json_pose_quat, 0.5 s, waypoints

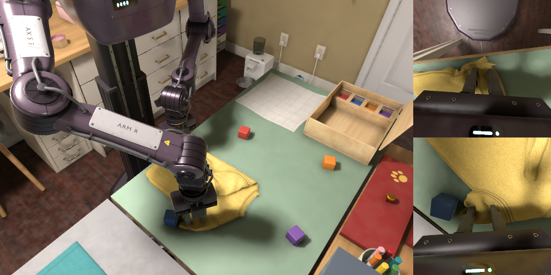R 493 -119 15, 1 -1 -100, 38 93 -1, 31. L 249 6 17, 0 0 -100, 4 100 0, 20. Base. Camera 832 -352 759, -54 44 -72, 64 77 -1
{"right": {"position": [0.493, -0.119, 0.015], "rotation": [0.008, 0.192, 0.981, -0.005], "gripper": 0.031}, "left": {"position": [0.249, 0.006, 0.017], "rotation": [0.000, -0.018, -1.000, 0.000], "gripper": 0.020}, "base": [0.000, 0.000, 0.000]}

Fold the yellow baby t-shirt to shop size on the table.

{"right": {"position": [0.497, -0.111, 0.012], "rotation": [0.009, 0.192, 0.981, -0.002], "gripper": 0.011}, "left": {"position": [0.245, 0.024, 0.016], "rotation": [0.001, 0.033, -0.999, 0.001]}}
